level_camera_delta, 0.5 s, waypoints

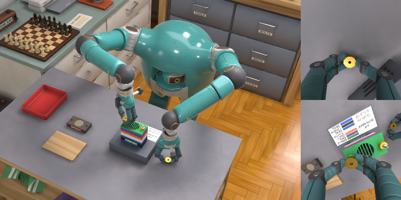R -62 1201 1170, 0 100 0, 64 0 -77, 17, tips 0 -18 146, 12 16 146, -12 15 146. L 118 1349 1080, 1 100 -1, -99 1 -14, 17, tips 0 17 145, 12 -18 147, -12 -17 146. Base. Camera 1366, 2 68 73, 100 -3 0

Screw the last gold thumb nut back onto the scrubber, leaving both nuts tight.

R501499500500629499485t500517493i500489496m500489496 L500500500500500500485t500486494i500513495m500510497
